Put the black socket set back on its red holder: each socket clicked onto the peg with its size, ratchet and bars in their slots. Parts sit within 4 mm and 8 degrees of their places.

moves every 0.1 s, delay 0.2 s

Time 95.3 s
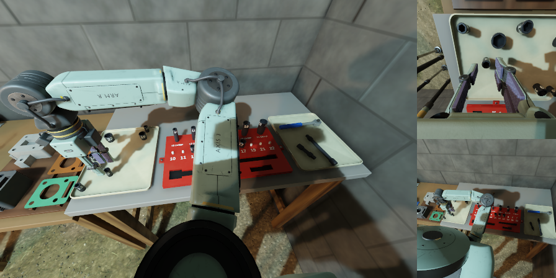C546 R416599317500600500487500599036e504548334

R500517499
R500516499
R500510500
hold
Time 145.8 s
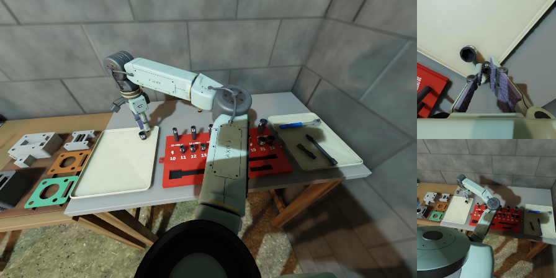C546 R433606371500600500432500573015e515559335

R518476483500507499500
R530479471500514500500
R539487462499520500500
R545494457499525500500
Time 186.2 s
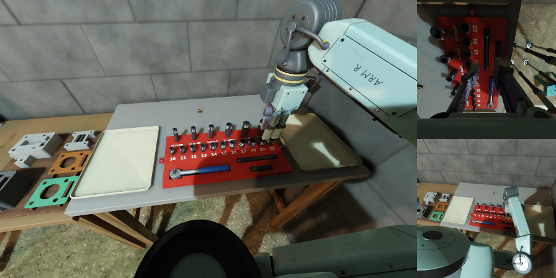C546 R544575332500600500514500401030e580542255

done
